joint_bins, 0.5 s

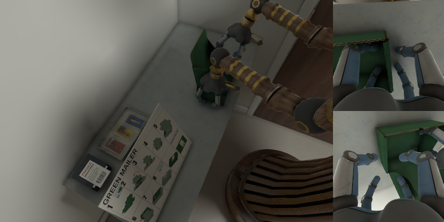R joints 3 14 2 78 27 -86 -67, 683 -163 116, 14 46 -88, 45 76 47, 90, tips 0 -54 179, 54 0 178, 0 56 179, -54 0 179. L joints -54 19 47 69 -18 -85 -19, 595 57 24, -2 8 -100, -87 50 6, 74, tips 0 39 179, 51 -1 178, -8 -55 178, -38 0 178. Torso joints 655. Base. Camera 274 614 972, 40 -31 -86, -70 -71 -7

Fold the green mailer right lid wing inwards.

150 174 135 30 146 93 87 115 128 128 128 128 128 128 128 126 128 128 128 128 127 127 128 129 128 128 128 107 128 128 128 130 129 128 133 128 129 128 128 128 128 128 128 128
